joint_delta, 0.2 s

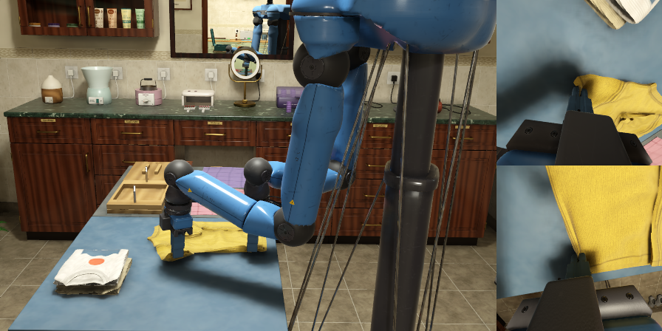R joints -55 -5 113 -4 -108 34, 275 36 20, 6 -4 -100, 34 -94 6, 2. L joints -8 1 108 2 -105 53, 447 154 29, 7 -5 -100, 69 -72 8, 3. Torso joints 681. Base. Camera -102 1226 644, 30 -91 -30, -95 -32 2

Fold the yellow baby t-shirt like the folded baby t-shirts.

R505491528500495495498 L489498543499484463502
